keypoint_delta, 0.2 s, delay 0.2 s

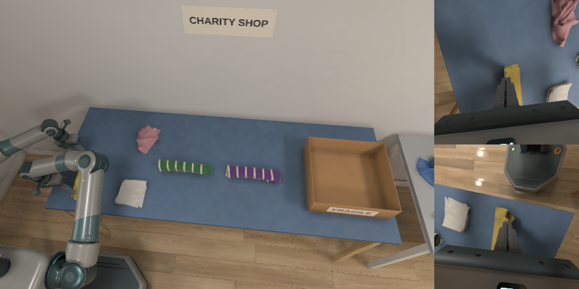R -794 1329 545, 29 96 -2, -96 29 5, 2. L -782 1330 780, 27 96 -2, 96 -27 -5, 2. Base. Camera 2245, -1 85 53, 100 2 0

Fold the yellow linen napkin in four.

R447537503533483498527493498 L446538504527486497537488497
